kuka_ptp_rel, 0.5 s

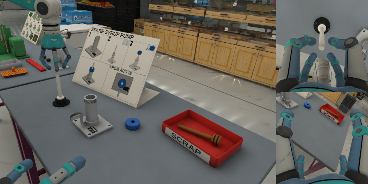R joints 20 51 -20 143 -125 48 -59, 389 -117 184, 53 80 -30, 72 -61 -34, 126, tips 0 -73 123, 72 0 123, 0 72 123, -72 0 123. L joints 59 130 -65 133 -68 72 34, 243 487 164, -1 -1 -100, 96 28 -1, 37, tips 0 25 122, 24 0 123, 0 -25 122, -25 0 123. Torso joints 405. Base. Camera 472 -319 453, 11 89 -45, 99 -10 4

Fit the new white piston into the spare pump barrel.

L: PTP_REL {A1 -4.57, A2 -3.16, A3 -4.51, A4 1.52, A5 -6.93, A6 -7.89, A7 2.95}
L: GRIP(22.6)
L: SET_thumb({thumb_x 0.0, thumb_y -3.9, thumb_z 0.2})
L: SET_index({index_x -3.0, index_y 0.0, index_z 0.3})
L: SET_middle({middle_x 0.0, middle_y 4.3, middle_z 0.3})
L: SET_ring({ring_x 3.5, ring_y 0.0, ring_z 0.3})
